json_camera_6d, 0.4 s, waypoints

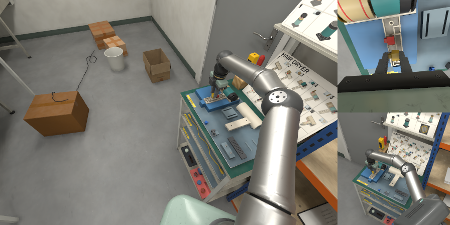R 261 -110 905, 0 63 78, 30 74 -60, 25. Camera 1546, 0 -62 -78
{"arm": {"position": [0.261, -0.110, 0.905], "rotation": [0.953, -0.234, 0.191, 0.302, 0.742, -0.599], "gripper": 0.025}}

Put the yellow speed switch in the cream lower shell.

{"arm": {"position": [0.261, -0.110, 0.917], "rotation": [0.937, -0.274, 0.218, 0.350, 0.732, -0.584], "gripper": 0.020}}
